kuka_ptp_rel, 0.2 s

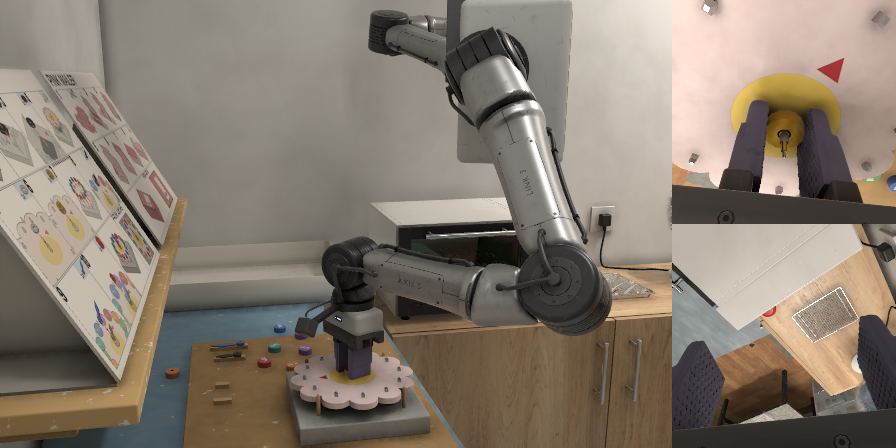R joints 108 31 72 121 72 89 26, 48 -623 488, 0 0 -100, 0 -100 0, 94. L joints -30 36 -1 129 30 -93 72, 224 345 87, 0 0 -100, 76 -65 0, 24. Torso joints 493. Base. Camera -22 1325 542, 26 -94 -21, -96 -27 -1

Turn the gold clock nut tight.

R: PTP_REL {A1 0.02, A2 0.02, A3 -0.03, A4 -0.08, A5 0.00, A6 0.02, A7 0.04}
L: PTP_REL {A1 0.75, A2 8.20, A3 -5.79, A4 -0.02, A5 3.23, A6 4.84, A7 -16.59}
L: GRIP(14.9)
